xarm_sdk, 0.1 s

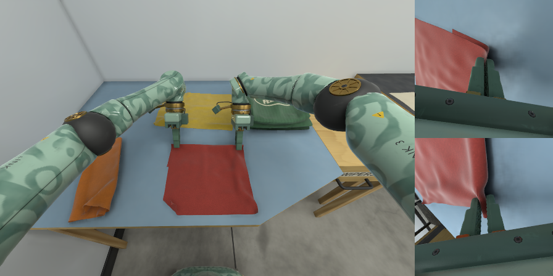R 531 -114 844, -52 -1 -85, 85 -2 -52, 10. L 540 115 843, -53 0 -85, 85 -2 -53, 3. Base. Head 0 49. Camera 179 0 1289, 66 0 -75, 0 -100 0
right.set_servo_cartesian([530.8, -114.2, 843.5, -148.3, 1.0, 89.2])
right.set_gripper_position(80)
left.set_servo_cartesian([540.0, 114.7, 843.0, -148.0, 0.7, 89.2])
left.set_gripper_position(22)
base.move(0.0, 0.0, 0.0)
head.move(0.1, 48.7)

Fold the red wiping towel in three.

right.set_servo_cartesian([532.1, -114.1, 845.3, -148.6, 0.9, 89.4])
right.set_gripper_position(41)
left.set_servo_cartesian([540.9, 114.7, 844.1, -148.0, 0.7, 89.0])
left.set_gripper_position(45)
head.move(0.2, 48.7)
